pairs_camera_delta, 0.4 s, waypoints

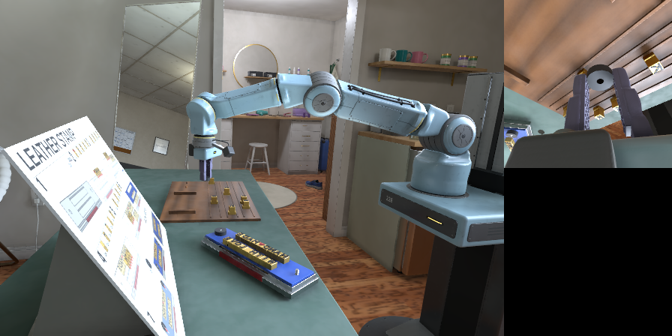R -143 24 942, -4 98 21, 36 -19 91, 23. Base. Camera 312, 4 -98 -21

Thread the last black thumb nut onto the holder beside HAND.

position x=+32 y=+14 z=-58 rotation rx=+1.1 ry=-28.0 rz=-6.1 grip=-23 | base forward=+0 left=+0 turn_left=+0.0
